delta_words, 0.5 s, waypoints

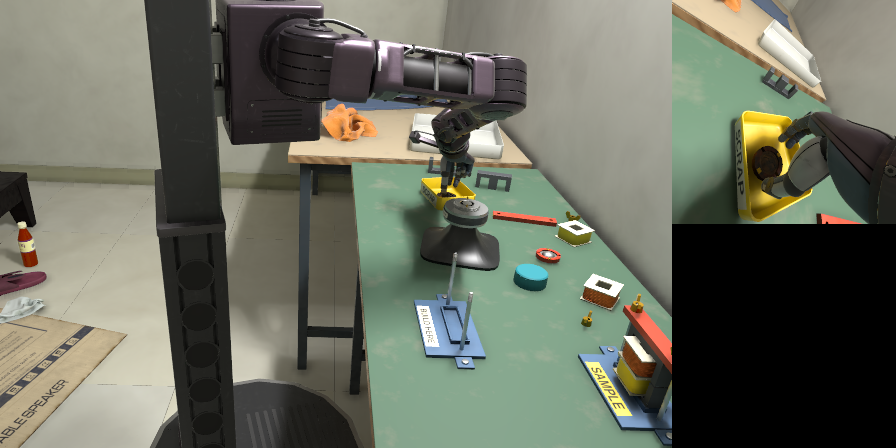R 285 497 1224, 0 100 0, 48 0 88, 50, tips 13 8 105, 21 70 105, 5 71 106, -8 34 52, -18 33 47. Base. Camera 1338, 2 44 90, 100 -4 0

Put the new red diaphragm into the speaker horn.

R right 47 up 28 near 80 cw 18t500500500i499500500m500501500r500500503l500500502
